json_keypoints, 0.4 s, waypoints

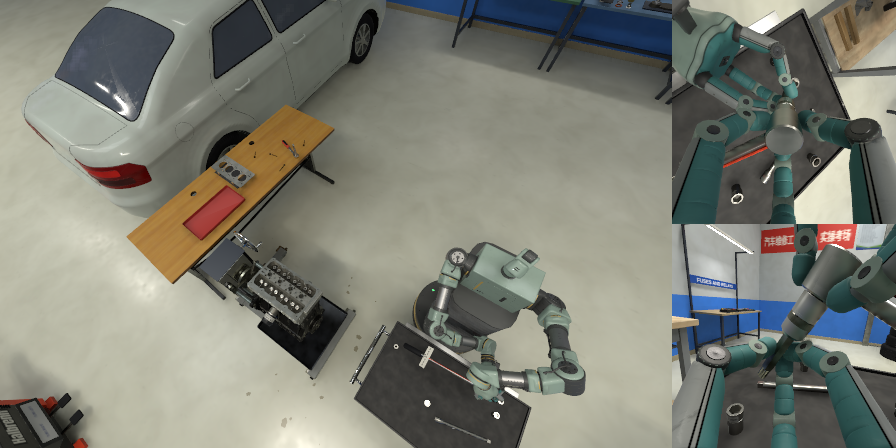R 504 192 986, 91 33 24, 41 -80 -43, 3, tips 0 -16 145, 4 4 146, -5 4 146. L 507 158 1051, 0 48 -88, 1 88 48, 23, tips 0 22 145, 18 -11 145, -12 -9 145. Base. Camera 783 -302 2515, -36 -35 -87, -58 81 -9
{"right": {"points": [395.1, 151.7, 956.9, 499.6, 201.0, 991.3, 509.0, 182.7, 981.4], "thumb": [0.0, -16.3, 145.1], "index": [3.9, 4.0, 145.5], "middle": [-5.3, 3.6, 145.8]}, "left": {"points": [506.7, 100.2, 1156.0, 507.3, 177.0, 1061.4, 507.0, 139.3, 1040.6], "thumb": [0.0, 22.5, 145.1], "index": [17.9, -11.4, 145.3], "middle": [-12.2, -8.6, 145.0]}, "base": [0.0, 0.0, 0.000]}

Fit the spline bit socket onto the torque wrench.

{"right": {"points": [395.5, 145.4, 969.9, 492.1, 209.4, 1013.2, 517.1, 160.9, 987.0], "thumb": [0.0, 14.6, 124.3], "index": [-31.1, -17.3, 107.0], "middle": [30.1, -17.4, 106.8]}, "left": {"points": [506.7, 101.4, 1154.2, 507.1, 176.9, 1058.8, 507.0, 141.8, 1039.5], "thumb": [0.0, -8.0, 126.7], "index": [-19.0, 12.5, 112.4], "middle": [19.0, 14.2, 116.0]}, "base": [0.1, 0.0, 0.000]}
